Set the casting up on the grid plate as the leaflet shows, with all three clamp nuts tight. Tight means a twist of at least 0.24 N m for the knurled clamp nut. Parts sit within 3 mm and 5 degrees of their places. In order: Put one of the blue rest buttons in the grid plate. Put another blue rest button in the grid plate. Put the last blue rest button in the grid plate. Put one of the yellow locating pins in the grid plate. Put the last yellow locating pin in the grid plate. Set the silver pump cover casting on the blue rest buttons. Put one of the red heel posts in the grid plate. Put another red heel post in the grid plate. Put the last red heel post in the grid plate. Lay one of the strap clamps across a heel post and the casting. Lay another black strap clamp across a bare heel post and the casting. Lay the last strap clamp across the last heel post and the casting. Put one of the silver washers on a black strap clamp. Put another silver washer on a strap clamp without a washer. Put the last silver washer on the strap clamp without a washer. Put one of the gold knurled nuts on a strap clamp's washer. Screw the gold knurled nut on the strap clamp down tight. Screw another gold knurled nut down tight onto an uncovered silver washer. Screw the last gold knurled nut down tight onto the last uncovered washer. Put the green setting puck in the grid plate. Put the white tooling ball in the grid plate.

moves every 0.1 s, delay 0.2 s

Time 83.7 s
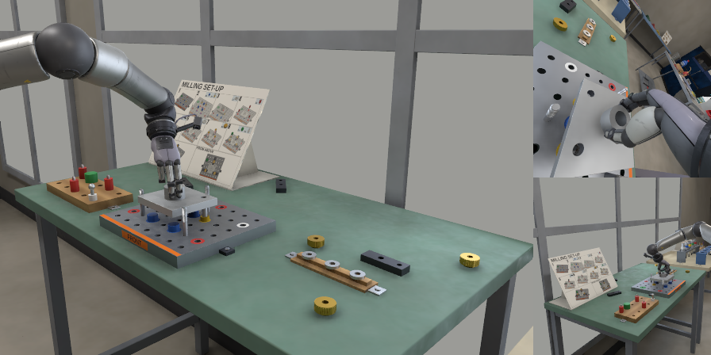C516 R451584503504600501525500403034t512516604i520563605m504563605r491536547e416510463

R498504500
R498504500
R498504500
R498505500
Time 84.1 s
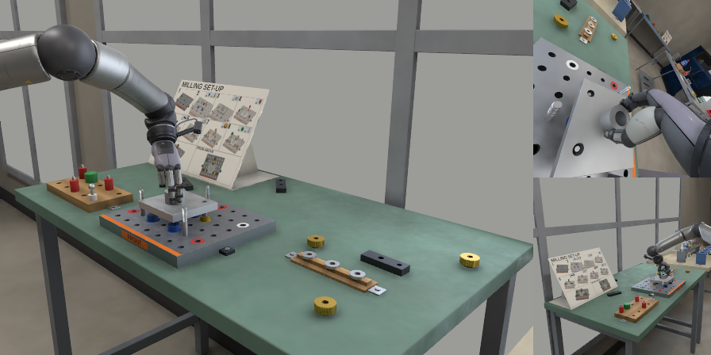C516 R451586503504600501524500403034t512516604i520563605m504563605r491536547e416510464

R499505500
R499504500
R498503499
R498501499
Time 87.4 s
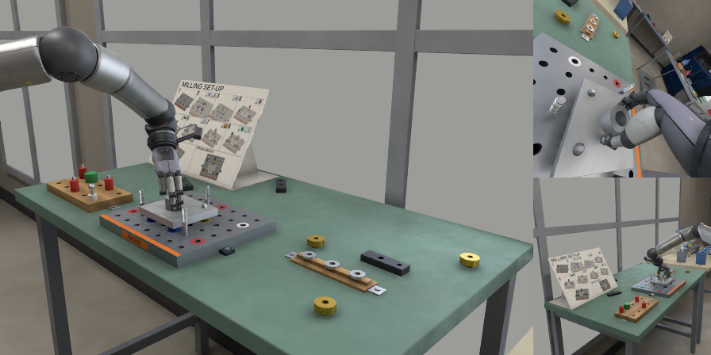C516 R451589503504600501525500403050t512508605i520571606m505571605r491534555e416511465

hold
R498487500
R496473501500499500500
R489457507500495500500
R479449514500490500500t500504500i500496500m500496500
R466456524500484500500t500511500i500489500m500489500
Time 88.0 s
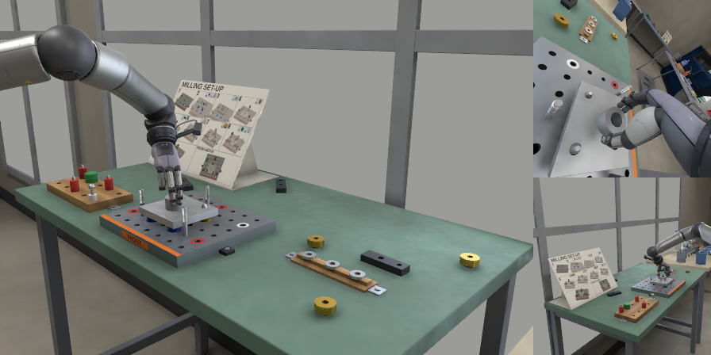C516 R451583504504600501526500403050t512508604i520570606m505571605r491534555e416509463

R456469531500479500500t501509499i500496499m500496499
R450484535499475501500t500502500i500498500m500498500
R447493537499474501500t500503500i500497500m500496500
R446497538499474501500t501511498i500492499m500492499r500500499
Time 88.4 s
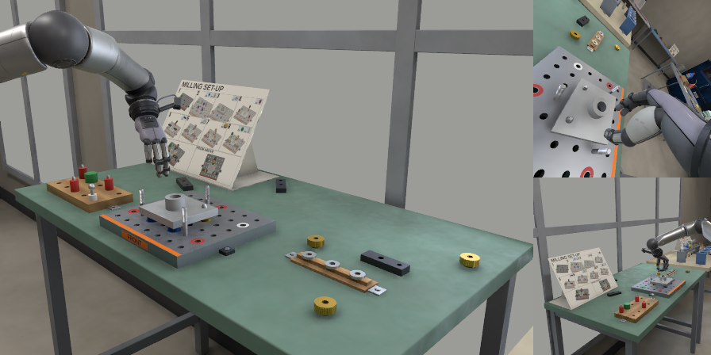C516 R439572512503600502544500410035t513517604i520564605m505564605r491534555e414504463

R446499538500474501500t500502500i500497500m500497500r501500500
R445499538500473501500t501508499i500495499m500496499
R445499538500473501500t499497501i500501501m500501501r500500501
R445499538499473501500e490491537
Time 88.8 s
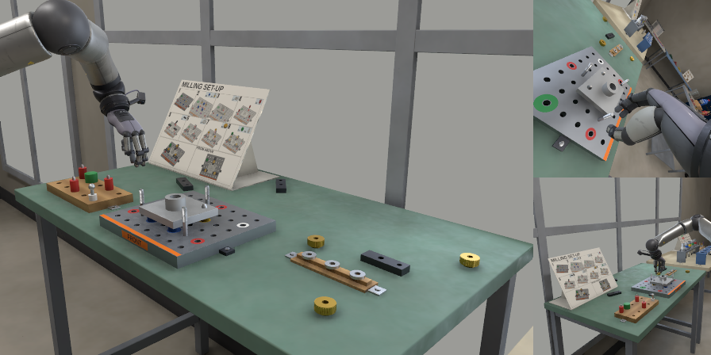C516 R421571525502600502570500429023t513523604i520558605m505559605r492534555e413499472

R446500538499474501500e488492539
R446500538499474501500t500498500
R446500538500474501500
R445500538500473501500
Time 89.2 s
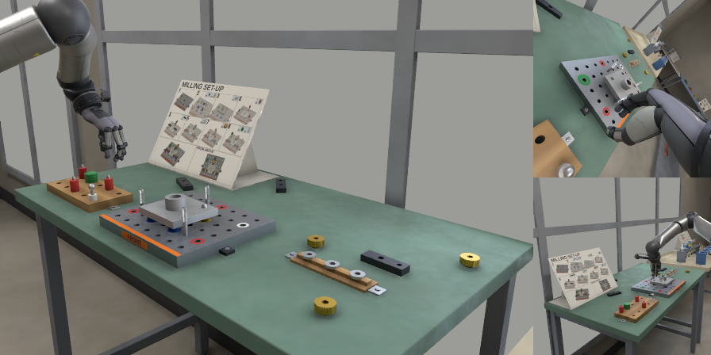C516 R407571536501600501586499448027t512520604i520560606m505559606r491534556e409496484

R445500538500473501500
R446502538500473500500
R447507538499474500500
R453523533499477500500
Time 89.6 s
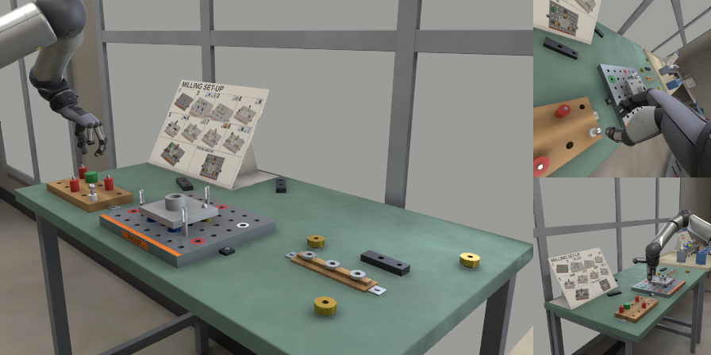C516 R390572548500600501597500475028t513519604i520560606m505559606r491534556e402493497

R460539527499481501500
R474546517500488501500
R485542509
R494528503501497500500
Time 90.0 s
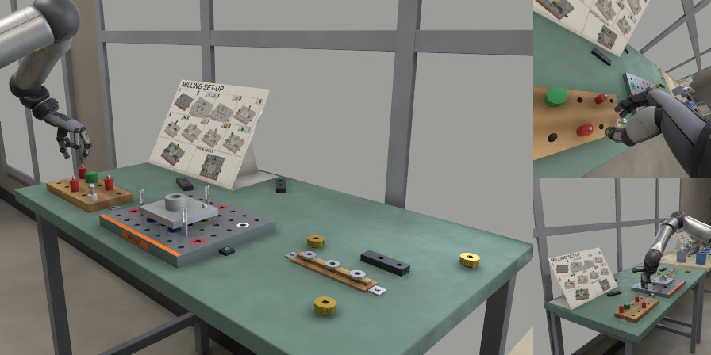C516 R377583558500600500600500498028t513519604i520560606m505559606r491534556e395497510

hold
hold
R499501500
hold
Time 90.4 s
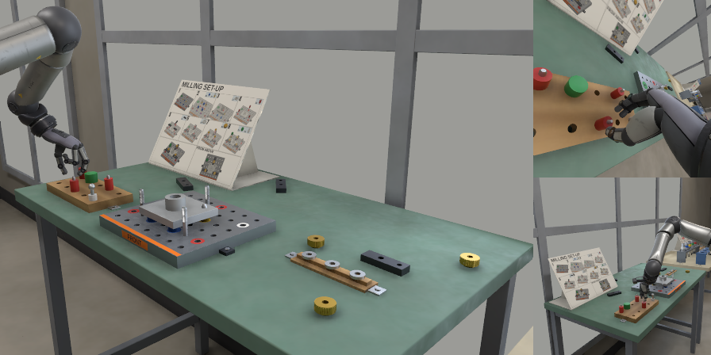C516 R376588558500600500600500500028t513519604i520560606m505559606r491534556e394501514

hold
hold
hold
hold
R500500499
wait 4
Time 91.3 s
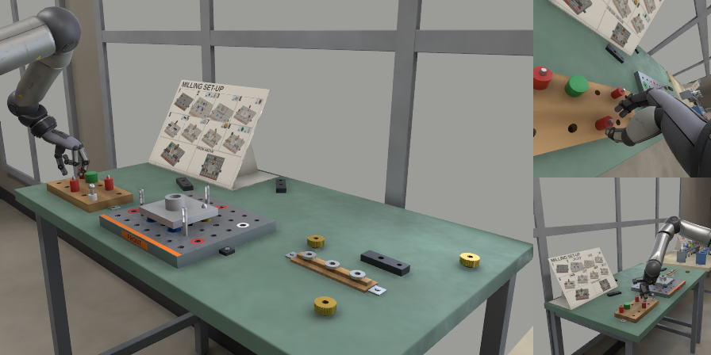C516 R376588558500600500600500500028t513519604i520560606m505559606r491534556e394501514

R499507500
R499515500i500498499m500499499
R499521501t500504499i500496499m500497499r500500499
R499521501t500502500i500498500m500498500r501500500
R499515501t500504500i500498500m500498500r500500499e502514504
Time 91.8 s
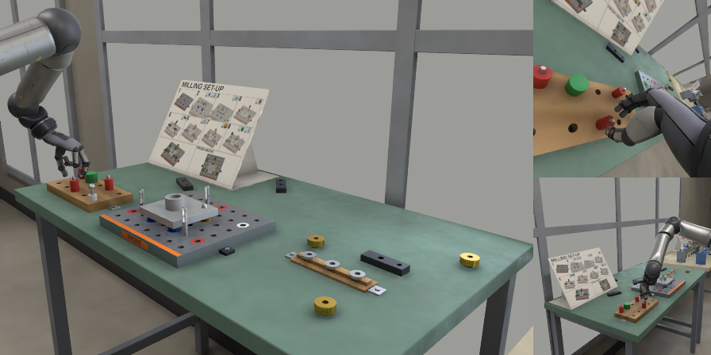C516 R376591558500600500600500500027t513519604i520558605m505559605r491534556e394503515

Rt501509498i500496499m500496499r500500498e502509502
Rt500499500i500501500m500501500r499500500
Ri500497500m500497500r500500501
Rt500500501i500500501m500499500
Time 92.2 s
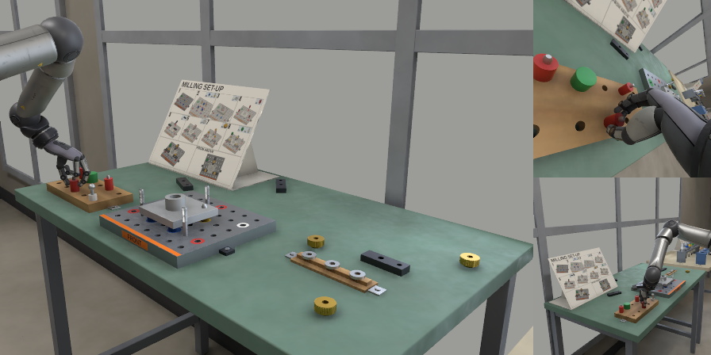C516 R376596559500600500600500500018t513525603i520555605m505556605r492534554e394506516

Rt500507499i500497499m500496499r500500499
Rt501513497i499495498m500495498r500500497
Rt501512496
Rt501512497i499494499m499493498r500500498
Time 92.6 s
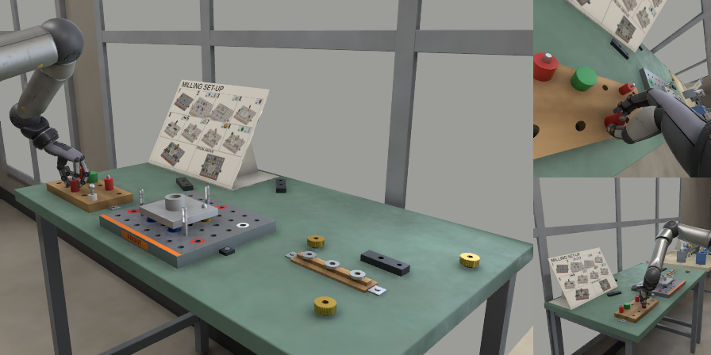C516 R376596559500600500600500500017t513525604i520554605m505555605r491534554e394506516

Rr500500498
Rr500500498
Rm500494498r500500498
Rr500500498
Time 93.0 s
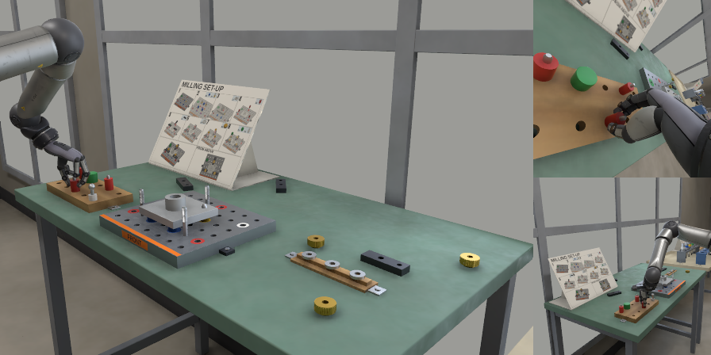C516 R376596559500600500600500500015t513526604i520553605m505554605r492534551e394506516

hold
Rr500501498
hold
R499498499
R499491499
R499482500t500511496r500501499
R500470500
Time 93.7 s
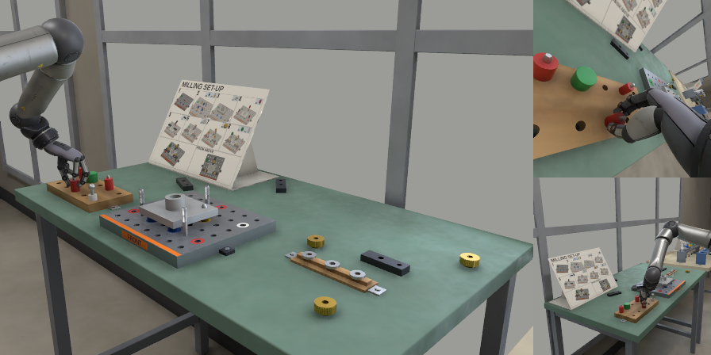C516 R376595559500600500600500500015t513526604i520553605m505554605r491535548e394506516

R501460498
R507449493
R514441486
R525442476
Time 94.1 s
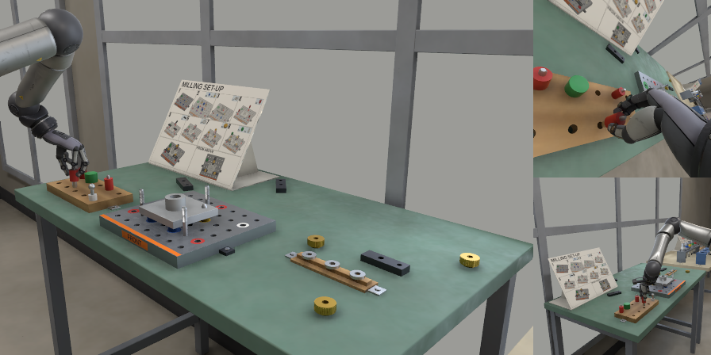C516 R377585558500600500600500500015t513526604i520553605m505554605r491536547e395500512

R535449466
R544463458
R550476453
R553487451e530510423
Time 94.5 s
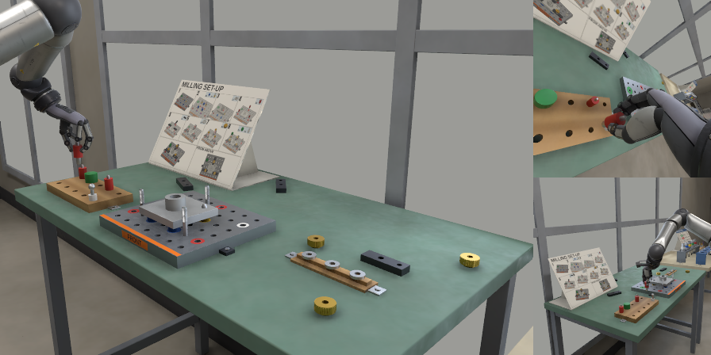C516 R386568549500600501600500500015t513526604i520553605m505554605r491536547e402491495

R554494450
R554497449
R554499449
R554499449
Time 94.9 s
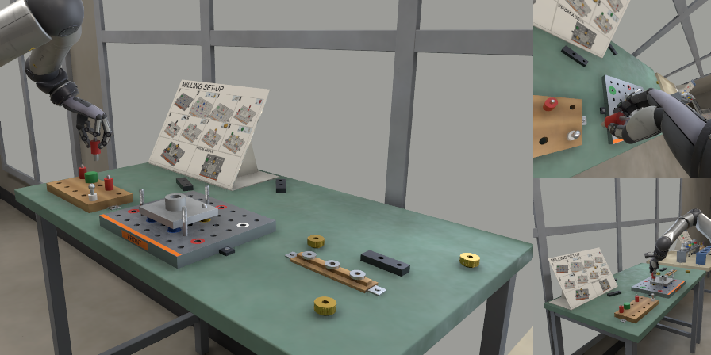C516 R404565534500600501600500500015t513526604i520553605m505554605r491536547e411495470

R553500450
R553500451
R553501451e485600434
R554501450e476594449
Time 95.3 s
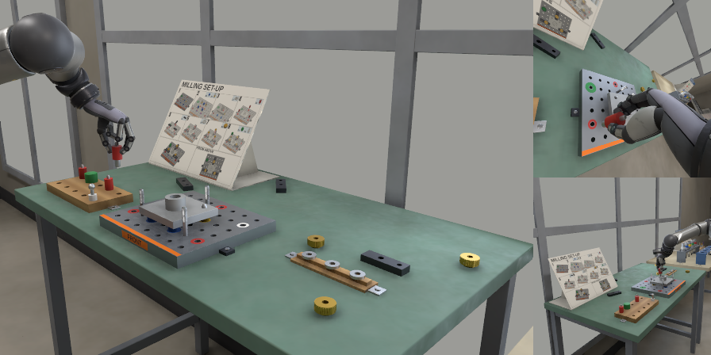C516 R423565516500600501600500500015t513526604i520553605m505554605r491536547e413513443

R556501448e469579458
R557500445
R557500445
R557503446
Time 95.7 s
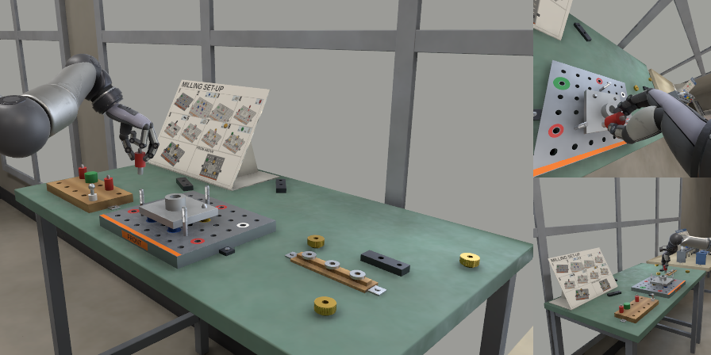C516 R439565501499600501600501500015t513526604i520553605m505554605r491536547e405540429

R556508448
R554517450499501499500
R550527454
R541542463e484516492
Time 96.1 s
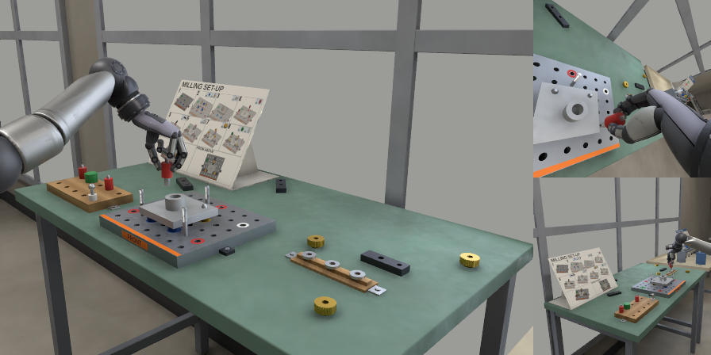C516 R454568487499600501600501500015t513526604i520553605m505554605r491536547e397549423

R530552472
R518552483
R509543492
R503528497
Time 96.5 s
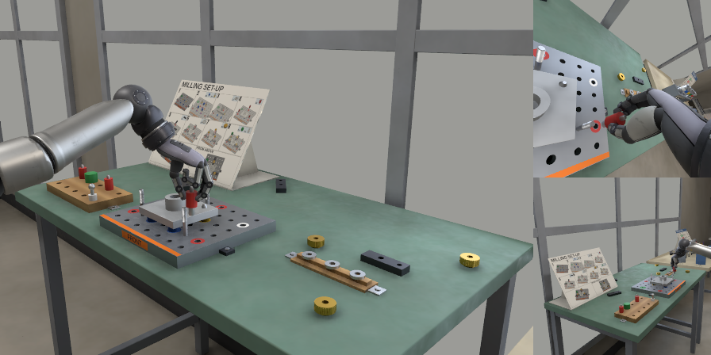C516 R465582476499600500600501499015t513526604i520553605m505554605r491536547e392554421

hold
hold
hold
hold
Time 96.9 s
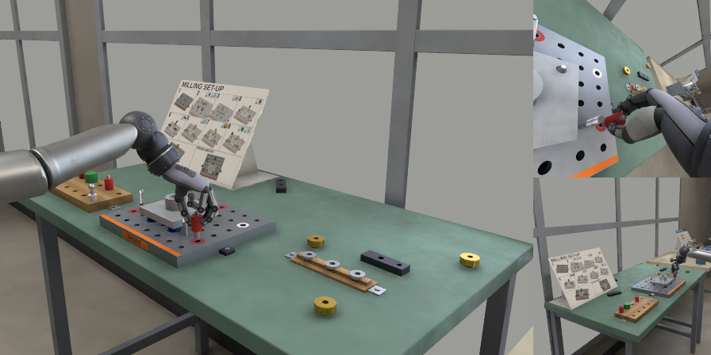C516 R466589475500600500600500499015t513526604i520553605m505554605r491536547e391555420

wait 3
R500498502
hold
Rt500510497m500493497
hold
hold
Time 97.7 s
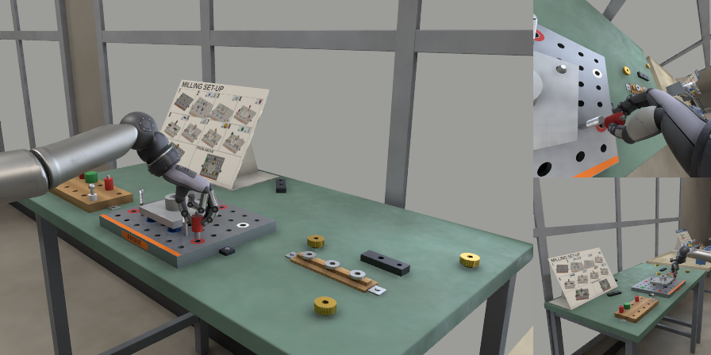C516 R467589476500600500600500499015t513526604i520553605m505554605r491536547e391555420

R499500501
R499502501
R499504501
R499506501
R499506501
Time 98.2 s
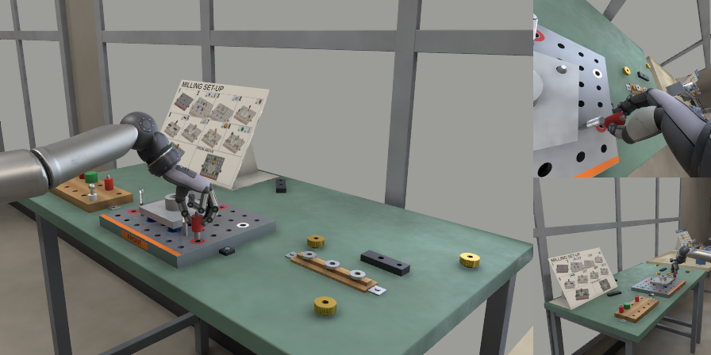C516 R467590476500600500600500499015t513526604i520553605m505554605r491536547e391555420

R499506501
R498506501
R498507501e498505501
R498507501
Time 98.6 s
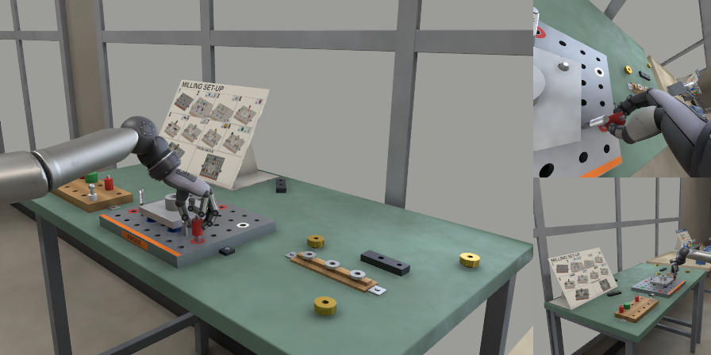C516 R466592476500600500600500499015t513526604i520553605m505554605r491536547e391555420

R499507501
R499507501
R499505500
hold
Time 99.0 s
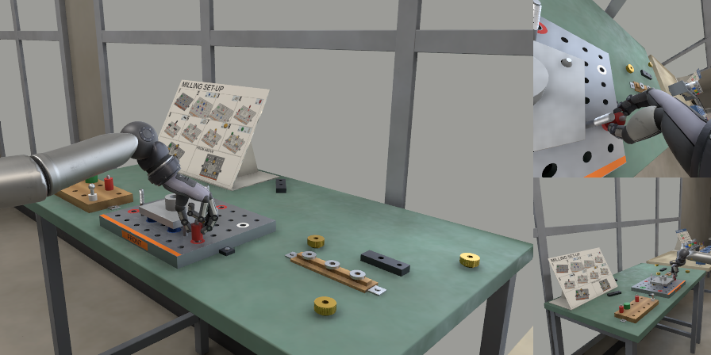C516 R466594476500600500600500499015t513526604i520553605m505554605r491536547e391556421

hold
hold
Rt500506498i500497499m500496498
Rt500501500i500499500m500499500
Rt500499500i500501500m500501500
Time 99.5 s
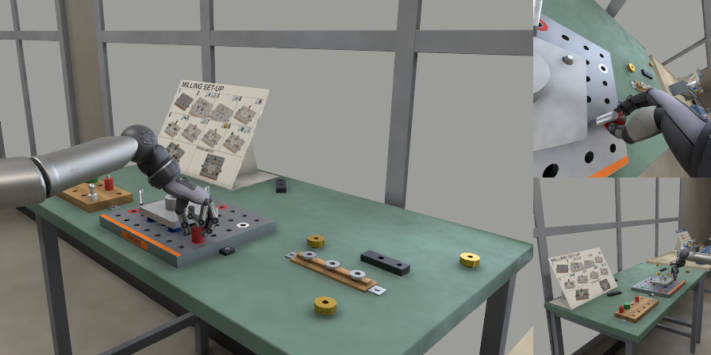C516 R466595476500600500600500499017t513524604i520554605m505555605r491536547e390556421

Rt500498500i500503500m500503500
Rt500497500
Rt500498500i500502500
Rt500499500i500502500m500501500
Rt500499500i500502500r500499504
Rm500501500r500498505
Rt500498501i500501500m500501501r500498506
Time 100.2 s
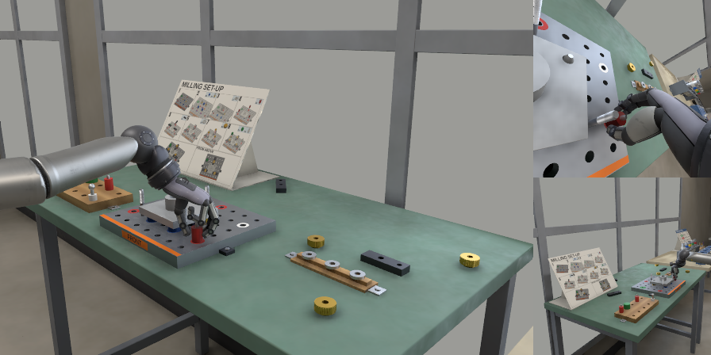C516 R466595476500600500600500499023t512522604i520558605m505557605r492535549e390556421

Rr500499504
Rr500500503
hold
hold
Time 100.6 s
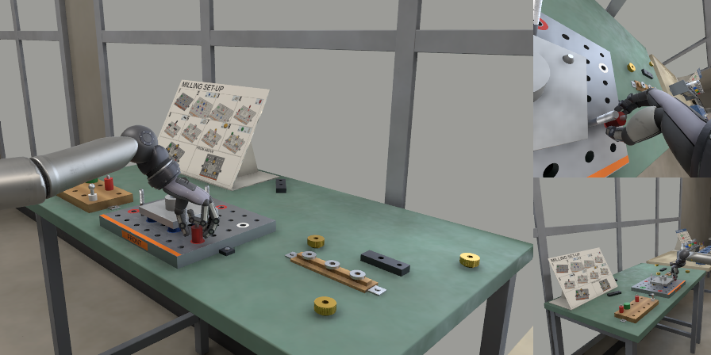C516 R466595476500600500600500499026t512520605i520558605m505558606r492534555e390556421

R500486501r500500501
R499471501
R498452502e508491502
R495442506t500499500i500501500m500501500e511489504
R484447519e513488506
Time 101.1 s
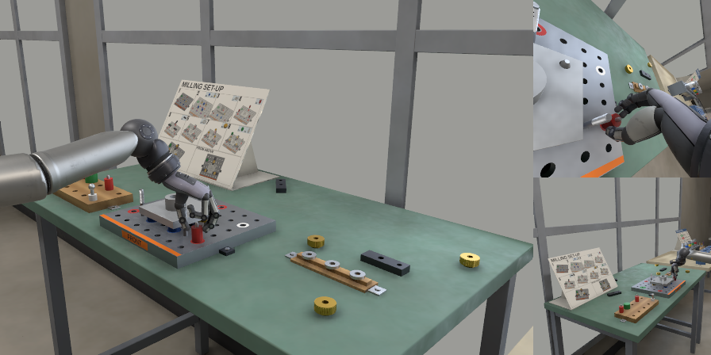C516 R466589476500600500600500499026t512520605i520558605m505558606r492534556e391555420

R472460534i500501500e516486509
R461477547e518485511
R456489555e521482514
R453496558
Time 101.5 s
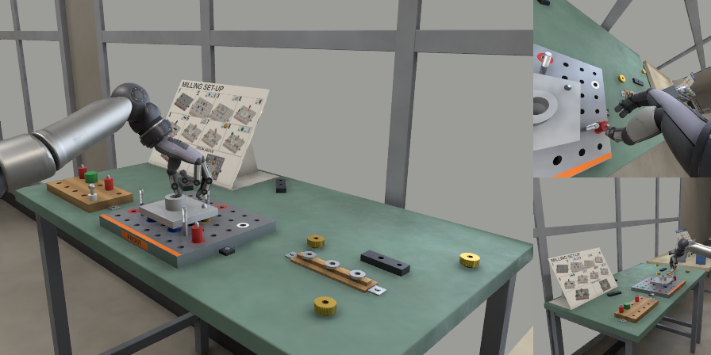C516 R460575484501600500600499499027t512519605i520559605m505559606r492534556e396551423

R453498558
R452499558
R452499558
R452499557
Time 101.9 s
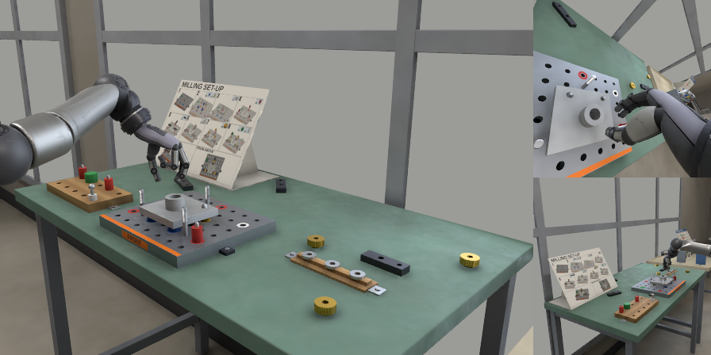C516 R446574502501600500600499499027t512519605i520559605m505559606r492534556e404541429

R453499556
R453500555
R452501557e505430580
R451501559e498450583
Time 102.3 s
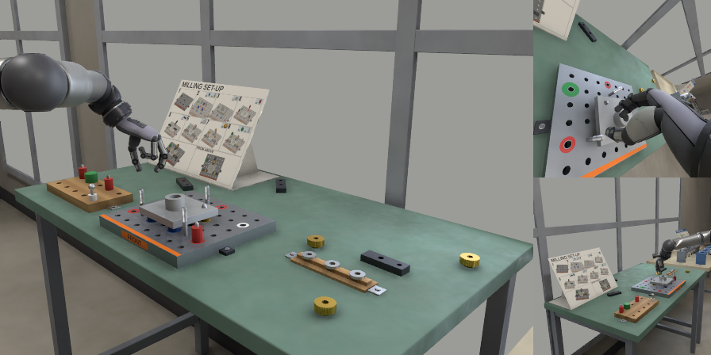C516 R430574522501600500600499499028t512519605i520559605m505559606r492534556e414513446

R450501560e492466583
R450500560
R450500559
R450500558
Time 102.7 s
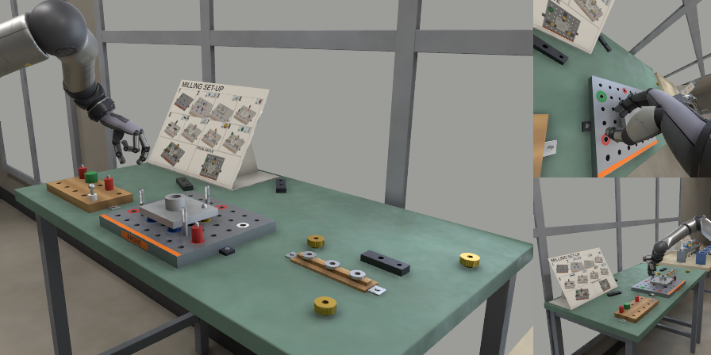C516 R417574538501600500600499499028t512519605i520559605m505559606r492534556e412498472

R451503557
R457516550
R464530540
R477537525
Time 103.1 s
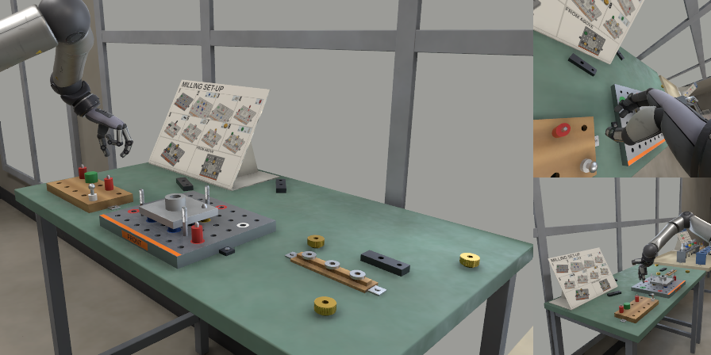C516 R403575556501600500600499499028t512519605i520559605m505559606r492534556e405496494

R487536513
R495525504
hold
hold
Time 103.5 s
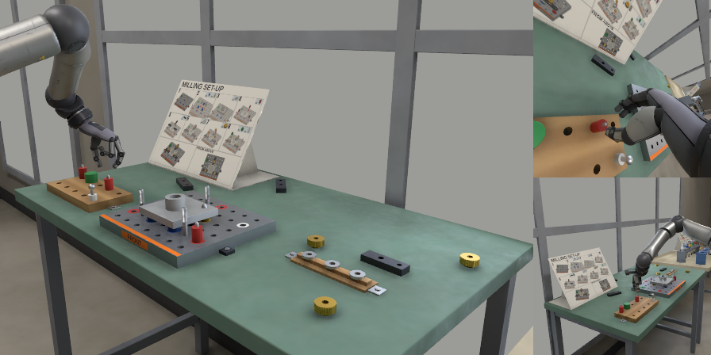C516 R398586562500600500600500499028t512519605i520559605m505559606r492534556e401501505

hold
hold
hold
hold
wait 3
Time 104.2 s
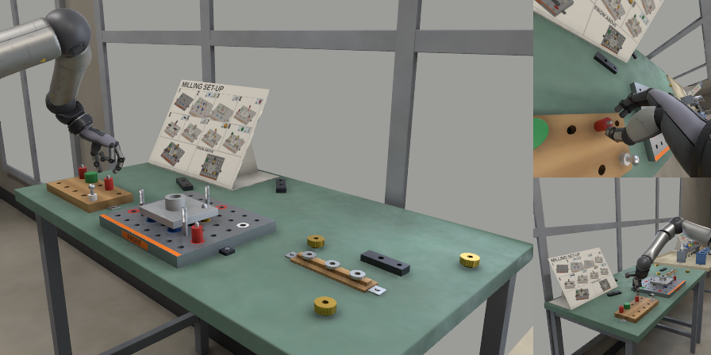C516 R397587562500600500600500499028t512519605i520559605m505559606r492534556e402502505

R498508499
R498517499t501502500m500499500
R497524499i500498500
R498524500
R498518500m500499500
hold
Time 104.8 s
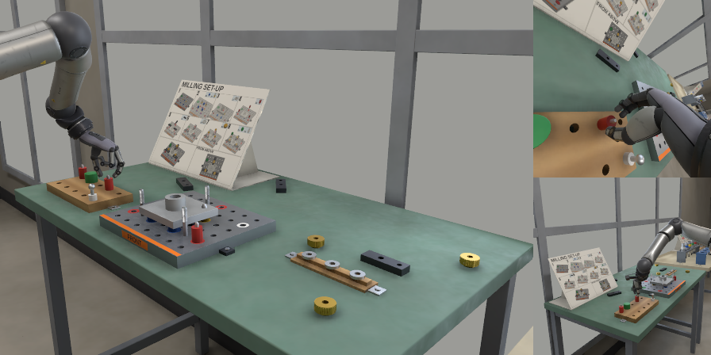C516 R397592562500600500600500499025t513521605i520559605m505558606r492534556e401505508

hold
Rt500505500i500496500m500495500
Ri500495500m500494500
Rt500505500
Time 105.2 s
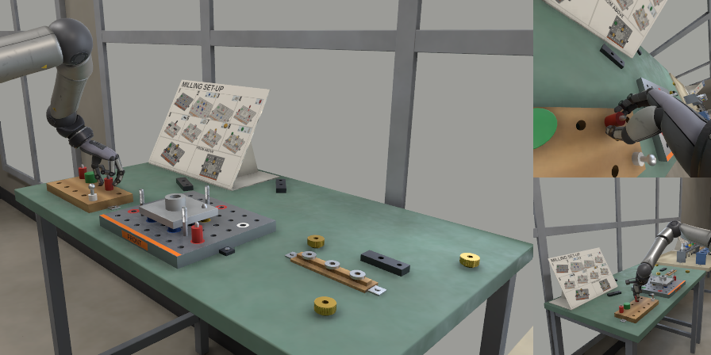C516 R397596562500600500600500499022t513522605i520557605m505557606r492534556e401507509

Rt500501500i500497500m500499500
Rt500506498m500497498r500500499
Rt501512496i499496498m500495497r500500497
Rt501516495i499494498m500492497
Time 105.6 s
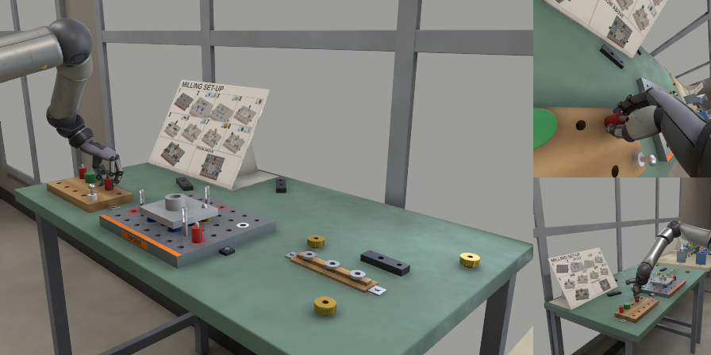C516 R397596562500600500600500499017t513524605i520554606m505554606r492534555e401507509

hold
Rt501514496i499493498r500500498
Rr500500498
Rr500500498
hold
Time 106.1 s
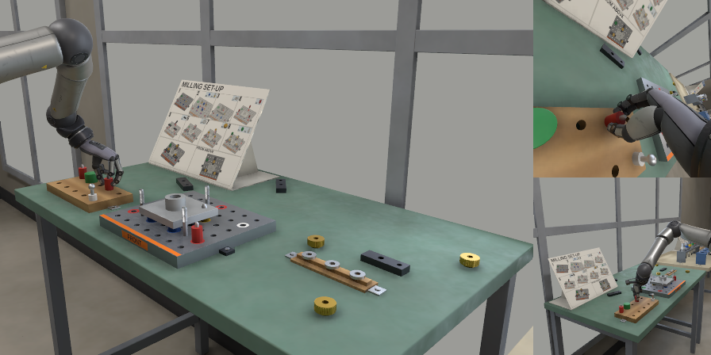C516 R397596562500600500600500499015t513526604i520554605m505554606r492534551e401507509

Rr500500498
R499498500
R499491500
R500482499r500501498e504494492
R503470498e506486485
R509463494
